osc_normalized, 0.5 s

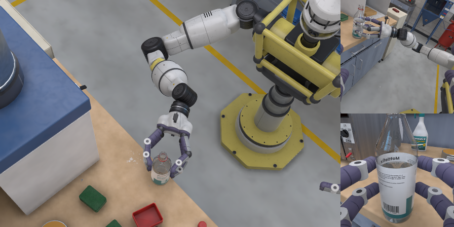R 973 -106 103, 90 42 -7, 43 -90 0, 71, tips 29 -48 235, 29 48 235, -29 47 235, -29 -49 235. L 598 373 338, 21 -95 -24, -89 -29 34, 202, tips 29 117 235, 29 -117 234, -29 -117 234, -29 117 234. Camera 1469 238 1620, -40 -28 -87, -66 75 7

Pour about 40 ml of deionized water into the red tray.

[0.000, 0.000, 0.000, 0.000, 0.000, 0.000, 0.49, 0.000, 0.094, -0.015, 0.000, -0.125, -0.035, 0.000, -0.098, -0.035, 0.000, 0.143, -0.029, 0.000, 0.000, 0.000, 0.000, 0.000, 0.000, -1.00, 0.000, 0.000, 0.000, 0.000, 0.000, 0.000, 0.000, 0.000, 0.000, 0.000, 0.000, 0.000]
